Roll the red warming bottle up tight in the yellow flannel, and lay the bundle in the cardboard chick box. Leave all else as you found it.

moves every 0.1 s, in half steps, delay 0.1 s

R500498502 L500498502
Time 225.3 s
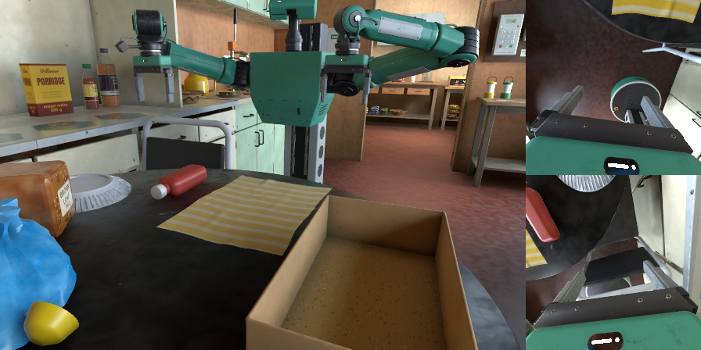C518 R422526507500600500412500548110e398485597 L562526495500600501412499548110e651485517

B502502500
B506508499
B513517498
B520525498
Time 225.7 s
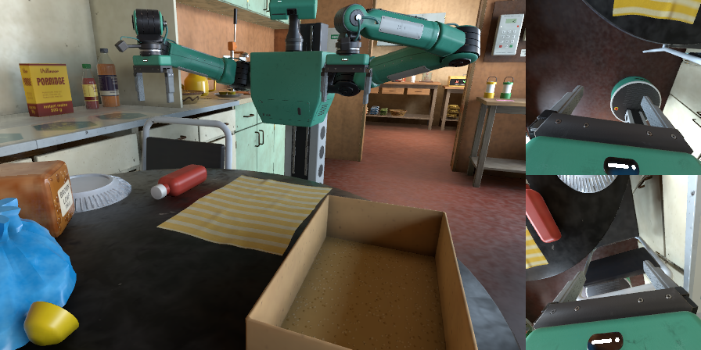C518 R422526506500600500412500548110e399485595 L562526494500600500412500548110e651486515

R503500497 B526532497
B531539496
B535545496
B538549496
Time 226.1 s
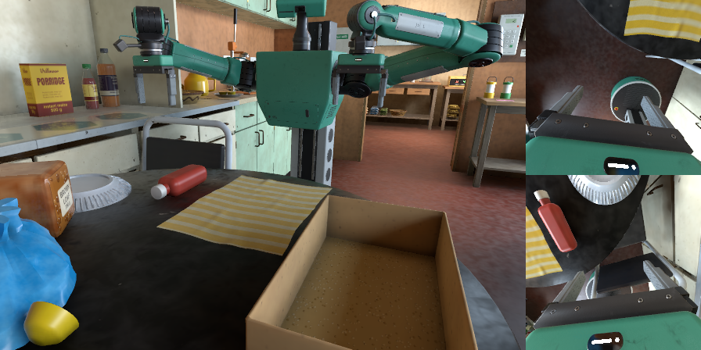C518 R428526489500600500413500549110e405485581 L568526475500600501413500549110e656486498

B541551495
B543553495
L499498502 B543554495
B542553495
